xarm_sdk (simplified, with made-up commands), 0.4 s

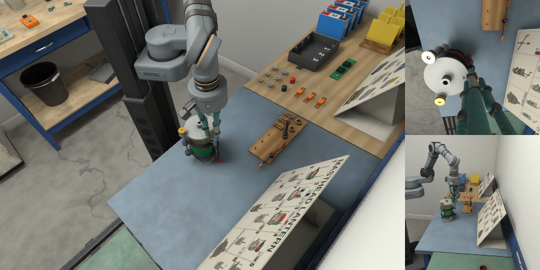R 340 -358 1020, 0 -1 -100, 98 19 0, 23. Base. Camera 512 -845 1667, -25 57 -78, 96 25 -12
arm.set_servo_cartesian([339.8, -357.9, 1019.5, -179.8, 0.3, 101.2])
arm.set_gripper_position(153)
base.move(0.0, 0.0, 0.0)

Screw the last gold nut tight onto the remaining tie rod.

arm.set_servo_cartesian([339.6, -357.0, 1019.6, -179.9, -0.2, 131.3])
arm.set_gripper_position(229)
